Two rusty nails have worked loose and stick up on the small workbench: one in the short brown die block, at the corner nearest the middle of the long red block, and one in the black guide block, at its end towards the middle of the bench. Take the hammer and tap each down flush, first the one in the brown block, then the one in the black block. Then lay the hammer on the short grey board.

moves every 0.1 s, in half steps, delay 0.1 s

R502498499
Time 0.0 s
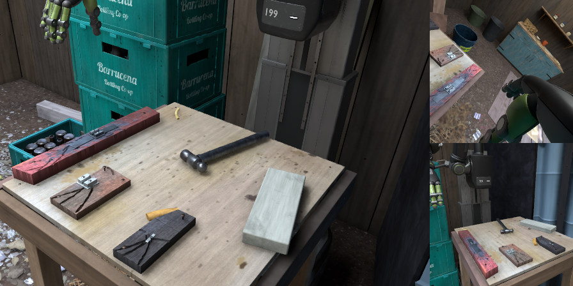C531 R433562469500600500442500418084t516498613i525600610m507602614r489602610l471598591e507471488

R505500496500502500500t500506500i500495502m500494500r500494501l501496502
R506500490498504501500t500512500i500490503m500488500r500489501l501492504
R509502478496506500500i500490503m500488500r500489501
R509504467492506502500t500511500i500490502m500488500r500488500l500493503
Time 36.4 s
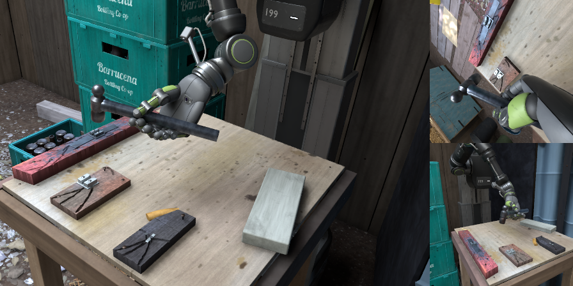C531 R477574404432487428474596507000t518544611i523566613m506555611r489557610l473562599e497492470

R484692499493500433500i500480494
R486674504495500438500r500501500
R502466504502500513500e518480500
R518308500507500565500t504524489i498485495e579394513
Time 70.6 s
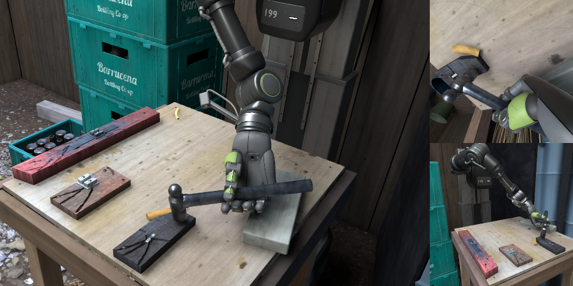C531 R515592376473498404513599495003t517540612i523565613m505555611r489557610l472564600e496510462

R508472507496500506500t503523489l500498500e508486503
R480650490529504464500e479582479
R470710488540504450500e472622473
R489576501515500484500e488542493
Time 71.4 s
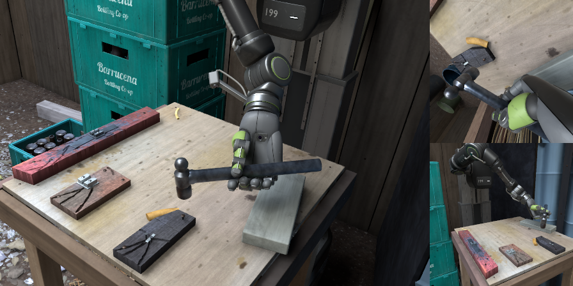C531 R518584378474493404508599491003t517540612i524563613m505555611r489557610l472563599e497506463

R499496498498500501500l499497500
hold
hold
R501496502l500499500
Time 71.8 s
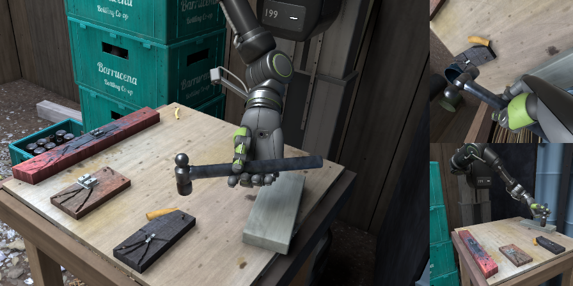C531 R517584377473492404508599490003t517540612i525564613m505555611r489557610l472562600e497506463

hold
hold
Rt502520490
R502496499
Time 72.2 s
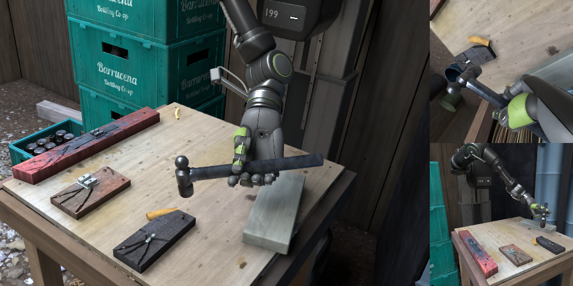C531 R517584377473492404508599490001t517542611i525564613m505555611r489557610l471562600e497506463

hold
hold
hold
R503484501496500506500t502520491l501498500
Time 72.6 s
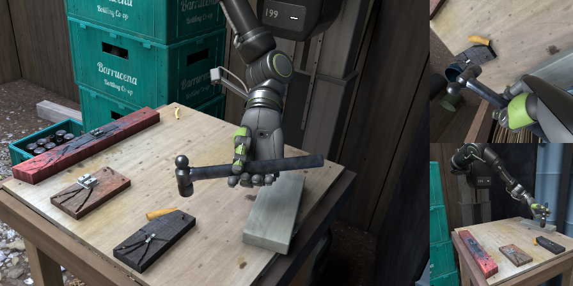C531 R517584377473492404508599490001t518542611i525564613m505555611r489557610l471562600e497506463

R505468502492500511500
R507450501485498516500
R506442499483498519500
R506446499484500518500
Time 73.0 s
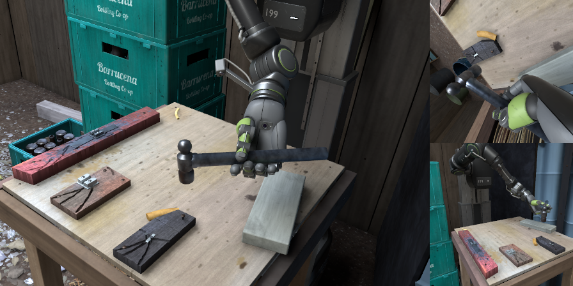C531 R518577377475483405500598483002t517541611i525565613m505555611r489557610l472561599e498504464

R504478498491500509500
R487598495514502473500e484558485
R472710493535504444500
R487596502518502476500e467570496
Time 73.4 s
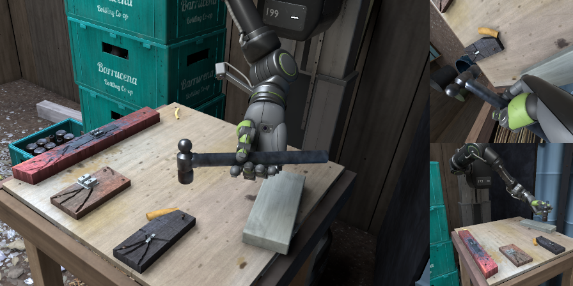C531 R517585376473487405507599484003t517541612i525565613m505555611r489557610l472562599e498505463

R515366508478496537500e503436516
R530304512467496551500t504525489l500498500e522396518
R520396510482498528500t503523489l500498500e519446508
R493582499515502480500e489546490
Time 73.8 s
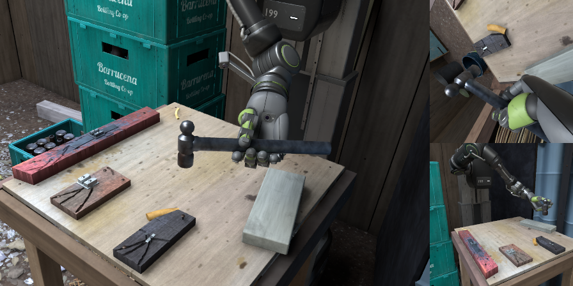C531 R519571377477475406494597476003t517540612i525564613m505555611r489557610l472562599e496504464

R465718488539504442500e465624486
R480628496523502465500e479572492
R512394507482498528500t502521490e517438508
R533302513468496553500t505525489i498487496l500497500e533388513
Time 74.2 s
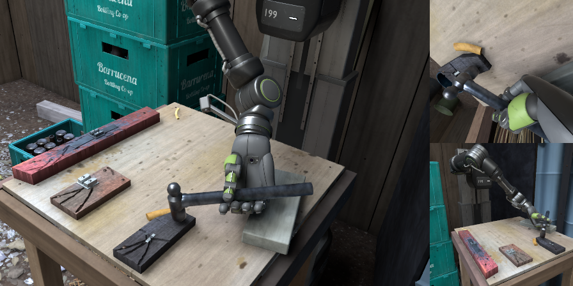C531 R515593375472492404512599488003t517540612i525564613m505555611r489557610l473562599e493517462

R523376511479498534500t502522490i498483495l500498500e523432511
R496546500507502488500e493526494
R468700489535504444500e466616485
R476658496529502458500e475590490
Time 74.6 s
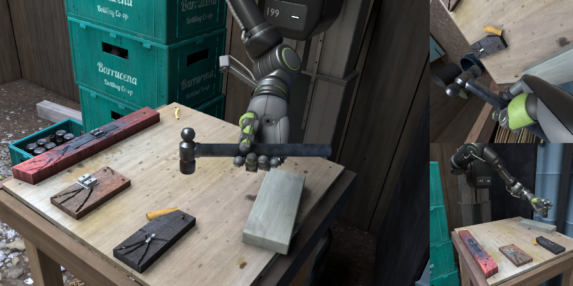C531 R518581376474483405502598482002t517541612i524564613m505555611r489557610l472562599e496505463

R507440506491498518500e511464504
R532306511468496550500t505524489i499486496l500497500e533388513
R527348510475498541500t503521491i499482495l500498500
R502512504502500499500
